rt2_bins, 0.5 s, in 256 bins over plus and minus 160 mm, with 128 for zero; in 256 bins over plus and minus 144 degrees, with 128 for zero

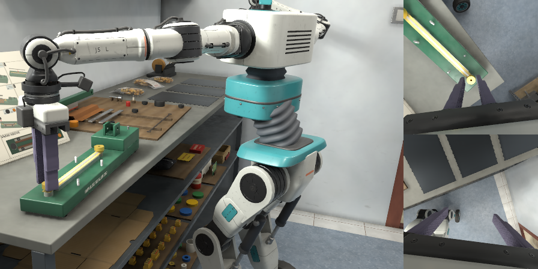R 360 -399 198, 0 0 -100, -13 -99 0, 128. L 49 821 68, 0 0 -100, -99 15 0, 33. Base. Camera -667 1231 428, 59 -75 -30, -77 -63 5

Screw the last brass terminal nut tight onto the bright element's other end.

0 128 128 128 128 128 128 0 128 128 128 128 128 174 189 128 128 128
